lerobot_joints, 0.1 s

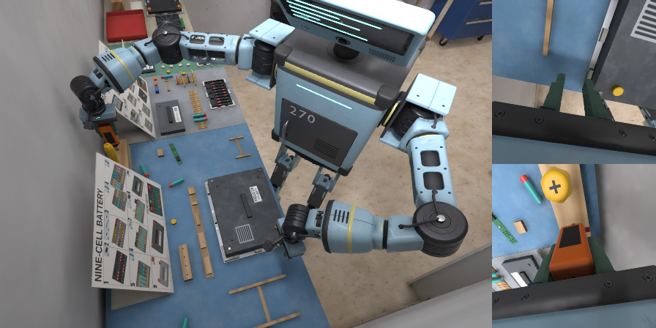R joints 104 69 -107 56 -83 79 -65, 447 -661 178, -2 -3 -100, 78 -63 0, 42. L joints 101 27 -114 102 85 -66 38, 421 109 101, 0 -1 -100, -63 -78 1, 28. Torso joints 503. Base. Camera 776 146 988, -51 -30 -81, -56 83 5
{"right_j1.pos": 103.7, "right_j2.pos": 68.6, "right_j3.pos": -106.8, "right_j4.pos": 55.5, "right_j5.pos": -83.2, "right_j6.pos": 79.5, "right_j7.pos": -64.6, "right_grip.pos": 38, "left_j1.pos": 101.1, "left_j2.pos": 26.9, "left_j3.pos": -113.6, "left_j4.pos": 102.3, "left_j5.pos": 84.6, "left_j6.pos": -66.4, "left_j7.pos": 37.6, "left_grip.pos": 26, "t1.pos": 502.5, "forward.pos": 0.0, "left.pos": 0.0, "turn_left.pos": 0.0}

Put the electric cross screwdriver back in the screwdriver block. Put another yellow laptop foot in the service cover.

{"right_j1.pos": 103.0, "right_j2.pos": 68.4, "right_j3.pos": -106.7, "right_j4.pos": 55.1, "right_j5.pos": -82.9, "right_j6.pos": 78.9, "right_j7.pos": -64.8, "right_grip.pos": 56, "left_j1.pos": 101.0, "left_j2.pos": 26.9, "left_j3.pos": -113.7, "left_j4.pos": 102.3, "left_j5.pos": 84.6, "left_j6.pos": -66.4, "left_j7.pos": 37.5, "left_grip.pos": 26, "t1.pos": 502.6, "forward.pos": 0.1, "left.pos": 0.0, "turn_left.pos": 0.0}
